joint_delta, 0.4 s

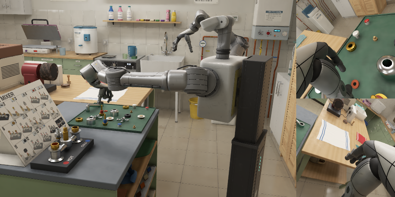R joints 28 100 14 110 -83 92 -150, 446 -402 1236, 0 0 -100, 100 0 0, 104, tips 9 -10 133, 25 112 135, 7 113 135, -11 113 131. L joints 82 26 -64 49 114 -76 -66, 754 34 926, -1 1 -100, 18 98 0, 19, tips 16 -26 122, 17 -75 124, 7 -47 80, -11 -43 71. Torso joints 687. Base. Camera -351 1361 1464, 49 -82 -28, -86 -52 2

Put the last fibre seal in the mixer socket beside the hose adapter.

R495493507503495504502500 L500478507469488500487501t500500500i500500500m500500500r500500500 T503 B500500500
